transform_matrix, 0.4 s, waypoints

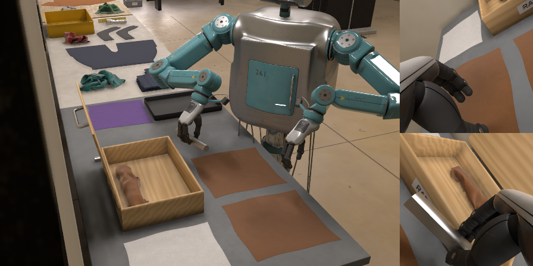R 431 -174 971, 0 0 -100, 95 -32 0, 17, tips 17 23 124, 21 55 126, 7 54 125. L 403 200 992, 0 0 -100, -97 26 0, 47, tips 15 -15 125, 21 -78 125, 4 -78 125. Base. Camera 1560 538 1736, -75 -45 -48, -51 86 0
right matrix: 0.320 0.947 -0.001 0.431 0.947 -0.320 0.004 -0.174 0.004 -0.003 -1.000 0.971; gripper: 0.017; thumb: 0.017 0.023 0.124; index: 0.021 0.055 0.126; middle: 0.007 0.054 0.125
left matrix: -0.258 -0.966 -0.002 0.403 -0.966 0.258 0.002 0.200 -0.002 0.002 -1.000 0.992; gripper: 0.047; thumb: 0.015 -0.015 0.125; index: 0.021 -0.078 0.125; middle: 0.004 -0.078 0.125
base: 0.000 0.000 0.000

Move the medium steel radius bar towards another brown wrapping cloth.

right matrix: 0.289 0.957 0.000 0.442 0.957 -0.289 0.004 -0.173 0.004 -0.001 -1.000 0.973; gripper: 0.002; thumb: 0.022 0.060 0.110; index: 0.019 0.030 0.113; middle: 0.005 0.041 0.118
left matrix: -0.258 -0.966 -0.001 0.403 -0.966 0.258 0.001 0.200 -0.001 0.001 -1.000 0.992; middle: 0.004 -0.077 0.126
base: -0.005 0.011 -0.028
